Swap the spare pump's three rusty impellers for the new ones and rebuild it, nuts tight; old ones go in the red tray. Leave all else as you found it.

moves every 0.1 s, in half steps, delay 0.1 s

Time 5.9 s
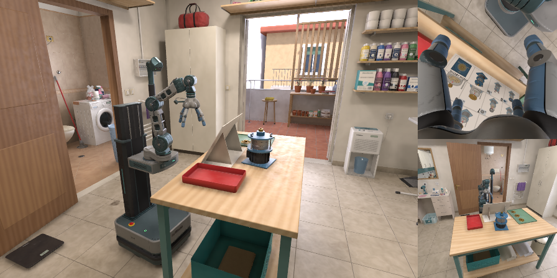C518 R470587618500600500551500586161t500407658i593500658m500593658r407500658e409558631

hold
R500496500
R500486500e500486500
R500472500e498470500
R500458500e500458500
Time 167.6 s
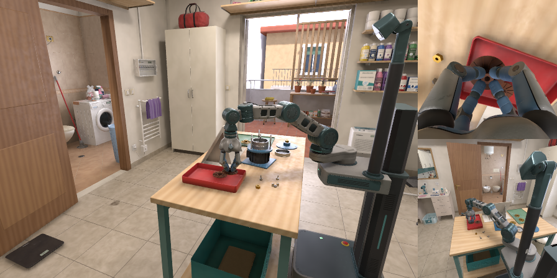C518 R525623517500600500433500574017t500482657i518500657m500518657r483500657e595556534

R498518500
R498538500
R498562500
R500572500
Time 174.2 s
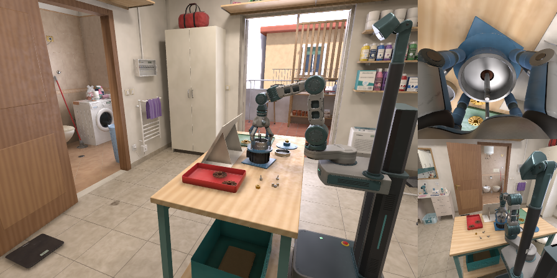C518 R578613596500600500434500575109t500436657i563500657m500563657r437500657e638526564

Rt500505500i495500500m500495500r505500500
Rt500505500i495500500m500495500r505500500
Rt500501500i499500500m500499500r501500500
Rt500509499i486500499m500486499r515500499
Rt500518497i472500495m500472495r528500495
R500498500t500525495i462500491m500462491r538500491
R500484500
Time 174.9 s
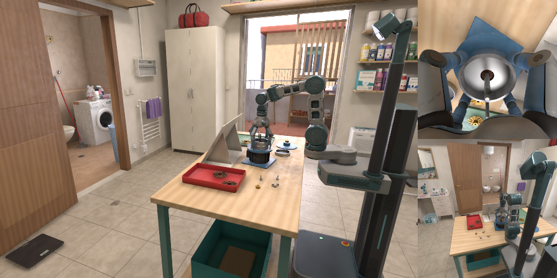C518 R578613596500600500434500575097t500442657i558500657m500558657r442500657e638526564

R500464500i464500491
R500438500
R500420502
R500416502
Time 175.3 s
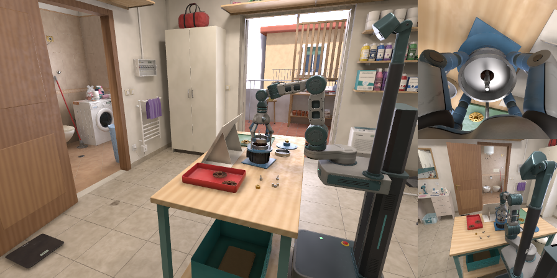C518 R578606596500600500434500575096t500443657i557500657m500558657r442500657e640526563

R505424503
R524450517
R551476536
R578490554
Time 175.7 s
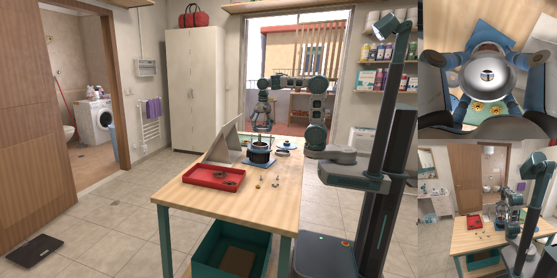C518 R580591598500600500434500575096t500443657i557500657m500558657r442500657e643526563

R593496567e537500492
R600508572
R600524572
R598542570
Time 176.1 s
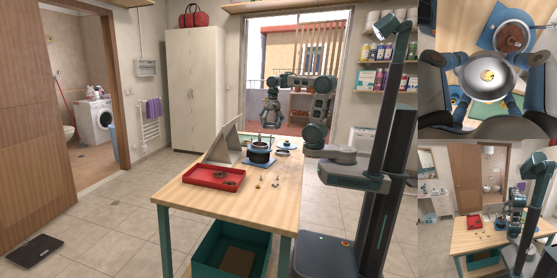C518 R598591611499600500434500575096t500443657i557500657m500558657r442500657e651526562

R591560566
R576580555
R563598543
R546610533
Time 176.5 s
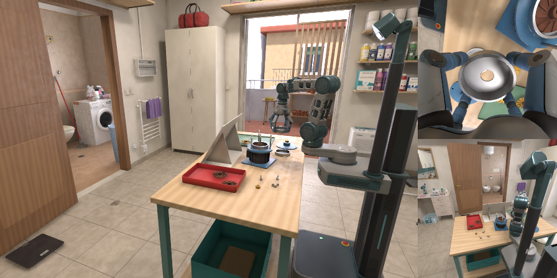C518 R617603625499600499434500575096t500443657i557500657m500558657r442500657e654526564

R532616522
R517608513
R509594504
R502570500e471500537
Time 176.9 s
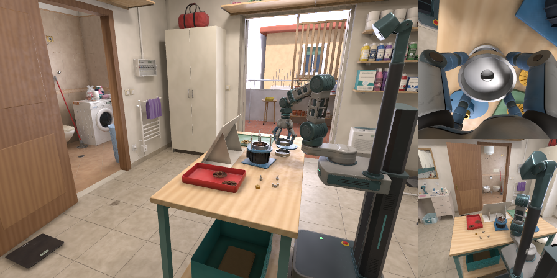C518 R624629630500600499434500575096t500443657i557500657m500558657r442500657e649525576

R500548500e470504523
R500526498
hold
hold
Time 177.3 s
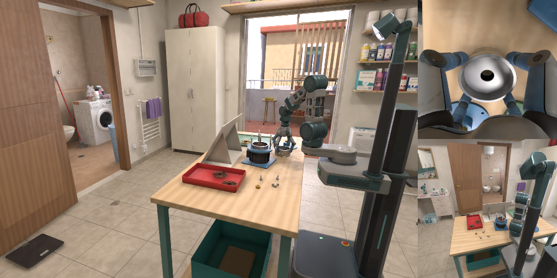C518 R625638630500600500434500575096t500443657i557500657m500557657r442500657e645526580

hold
Rt500518498i472500495m500472495r528500495
Rt500506499i491500499m500490499r510500499
Rt500499500i501500500m500501500r499500500
Rt500497500i503500500m500503500r497500500
Rt500495500i505500500m500505500r495500500
Rt500490500i510500500m500510500r491500500
Rt500492500i508500500m500508500
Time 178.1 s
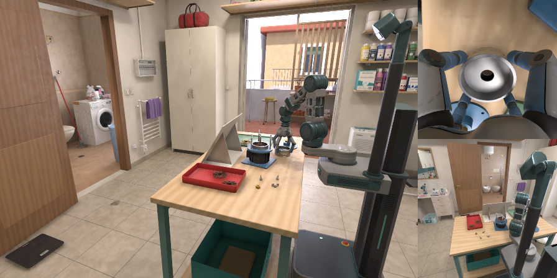C518 R625638630500600500434500575103t500439657i560500657m500561657r439500657e646526579

Rt500496501i505500500m500505500r495500500
Rm500501500r499500500
hold
R500498500
R500480500
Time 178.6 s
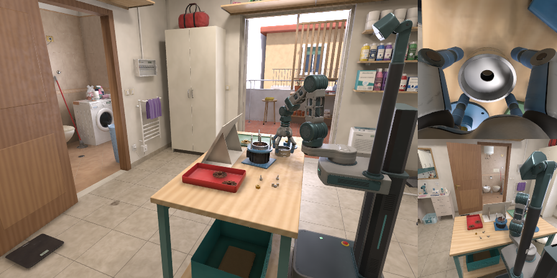C518 R625638630500600500434500575117t500432658i567500657m500568658r432500657e646526579

R500456500e503498467
R498426498
R492402494
R483386489
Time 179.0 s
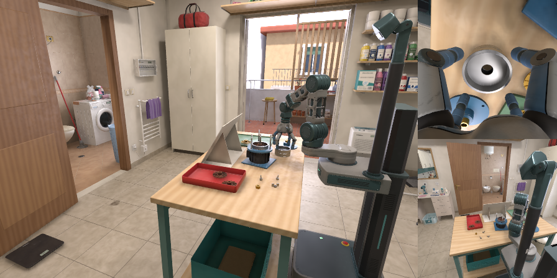C518 R624629630500600500434500575117t500432658i567500657m500568658r432500657e647525573

R471384480
R451392466
R437404455
R422424444
